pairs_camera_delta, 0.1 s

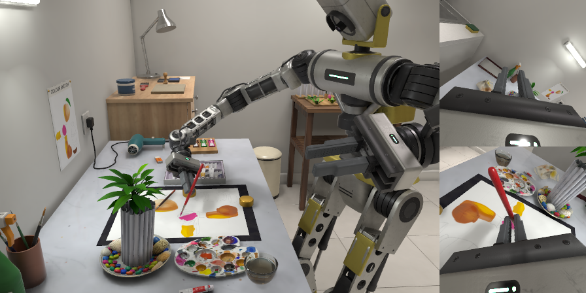R -95 135 1090, 25 75 -61, -73 -27 -63, 8. L 140 20 497, -99 14 -9, -16 -74 66, 22. Base. Camera 572, 0 -94 -34

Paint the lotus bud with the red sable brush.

R: position x=+13 y=-4 z=+10 rotation rx=+0.1 ry=+0.0 rz=-0.1 grip=-8 | L: position x=+0 y=+0 z=+0 | base forward=+0 left=+0 turn_left=+0.0
